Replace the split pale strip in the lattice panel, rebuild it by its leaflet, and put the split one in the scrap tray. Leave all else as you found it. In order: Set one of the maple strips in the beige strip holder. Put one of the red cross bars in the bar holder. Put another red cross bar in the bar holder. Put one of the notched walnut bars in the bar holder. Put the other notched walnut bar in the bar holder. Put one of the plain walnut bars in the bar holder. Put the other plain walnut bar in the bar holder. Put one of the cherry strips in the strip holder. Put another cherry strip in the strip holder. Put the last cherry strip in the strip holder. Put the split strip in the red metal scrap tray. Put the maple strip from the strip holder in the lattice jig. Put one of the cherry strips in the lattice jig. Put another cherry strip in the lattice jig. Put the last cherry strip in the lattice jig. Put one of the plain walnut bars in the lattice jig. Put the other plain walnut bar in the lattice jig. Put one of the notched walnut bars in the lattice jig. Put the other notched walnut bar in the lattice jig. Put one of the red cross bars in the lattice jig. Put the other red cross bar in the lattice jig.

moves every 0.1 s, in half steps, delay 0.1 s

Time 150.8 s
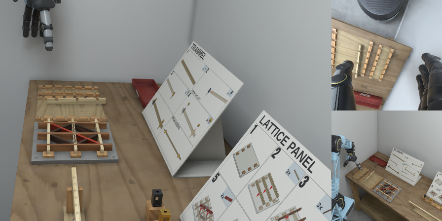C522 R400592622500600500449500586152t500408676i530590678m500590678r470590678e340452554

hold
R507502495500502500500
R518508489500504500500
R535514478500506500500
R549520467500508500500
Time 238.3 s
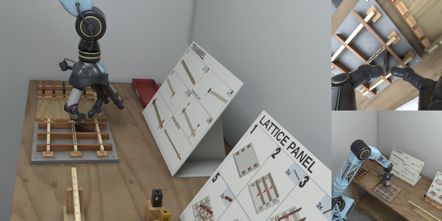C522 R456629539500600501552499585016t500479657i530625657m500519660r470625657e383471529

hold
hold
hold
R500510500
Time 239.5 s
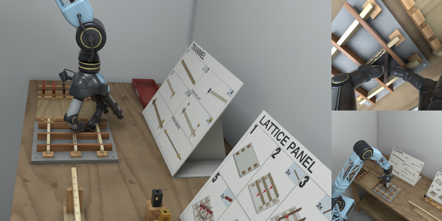C522 R456635539500600499552500585016t500479657i530625657m500519660r470625657e386473530

Rt500505501m500495500
Rt500505500m500495500
Rt500505500m500495500
Rt500504500m500495500
Rt500504500m500495500
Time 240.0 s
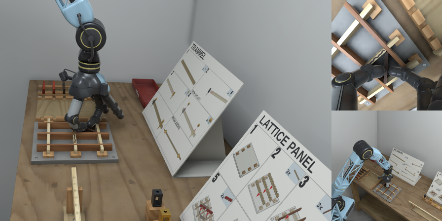C522 R456635539500600499552500585006t500484658i530625657m500513660r470625657e386473530

Rt500504500m500495500
Rt500500499m500499499
Rt500502498i500497503m500495497r500498501
Ri500494505r500496503
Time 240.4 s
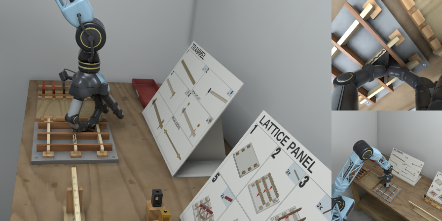C522 R456634539500600499552500585001t500486658i530624657m500510660r470624658e386473530

Rt500504498i500493506m500494497r500495504
Rr500493505
R500498500t500505497i500493505m500493496r500493505
R500490500i500494505m500492496r500493505
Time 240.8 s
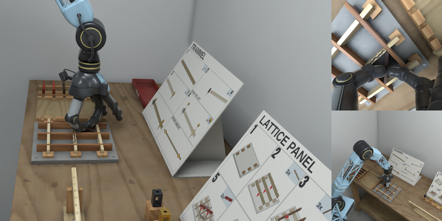C522 R456634539500600499552500585001t500486658i530617663m500510660r470616663e386473530

R500480500i500493505r500495504
R500472500t500506496i500494504m500491495r500495504
R500470502i500498501m500490494r500493504
R501468506t500507496i500497502m500489494r500492505
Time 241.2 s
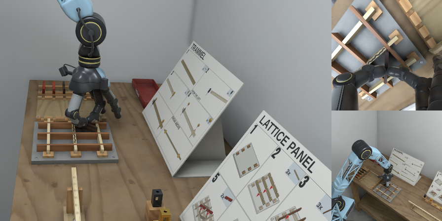C522 R456629539500600499552500585001t500486658i530609669m500510660r470610668e383471531

R498466513500504500500i500495503r500492505
R496470537500510500500t500508495i500494504m500488493r500494504
R493480566500516500500t500509495i500495503m500487493r500494503
R493490589500520500500i500495502m500486492r500494503
